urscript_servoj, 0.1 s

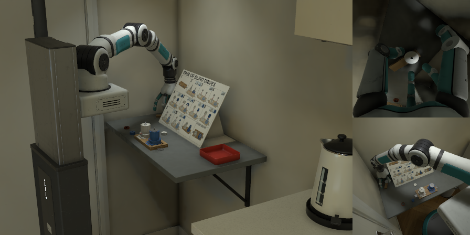R joints -31 75 49 0 56 152, 667 371 41, 0 0 -100, -51 -86 0, 58, tips 0 -37 147, 82 -26 147, 22 30 146, -22 30 147, -82 -26 147. Torso joints 787. Base. Camera -678 -1673 792, 53 79 -31, 83 -56 -1
servoj([-0.5483, 1.3072, 0.8586, -0.0020, 0.9705, 2.6587])
rq_move(162)
set_thumb([0.000, -0.037, 0.147])
set_index([0.082, -0.026, 0.147])
set_middle([0.022, 0.030, 0.146])
set_ring([-0.022, 0.030, 0.147])
set_little([-0.082, -0.026, 0.147])
set_torso([0.787])
set_base([0.000, 0.000, 0.0000])

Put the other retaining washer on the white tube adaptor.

servoj([-0.5481, 1.3457, 0.8280, -0.0018, 0.9615, 2.6585])
set_index([0.082, -0.027, 0.147])
set_middle([0.022, 0.030, 0.147])
set_little([-0.081, -0.026, 0.147])
